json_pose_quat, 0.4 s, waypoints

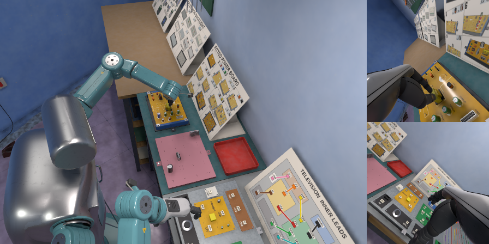R 403 -252 1120, 0 0 -100, 100 0 0, 96, tips 15 -12 123, 21 106 124, 4 106 125. L 544 391 936, 0 4 -100, 1 -100 -4, 0, tips 15 -37 123, 16 -56 124, 7 -44 70. Base. Camera 317 -536 1916, 20 61 -76, 96 -28 3
{"right": {"position": [0.403, -0.252, 1.120], "rotation": [0.000, 0.707, 0.707, 0.000], "gripper": 0.096, "thumb": [0.015, -0.012, 0.123], "index": [0.021, 0.106, 0.124], "middle": [0.004, 0.106, 0.125]}, "left": {"position": [0.544, 0.391, 0.936], "rotation": [0.020, -1.000, -0.003, 0.000], "gripper": 0.000, "thumb": [0.015, -0.037, 0.123], "index": [0.016, -0.056, 0.124], "middle": [0.007, -0.044, 0.070]}, "base": [0.000, 0.000, 0.000]}

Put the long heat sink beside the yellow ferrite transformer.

{"right": {"position": [0.404, -0.252, 1.120]}, "left": {"position": [0.602, 0.259, 0.941], "rotation": [0.026, -0.999, -0.021, -0.002], "gripper": 0.009, "thumb": [0.015, -0.030, 0.125], "index": [0.015, -0.064, 0.126], "middle": [0.007, -0.044, 0.074]}}
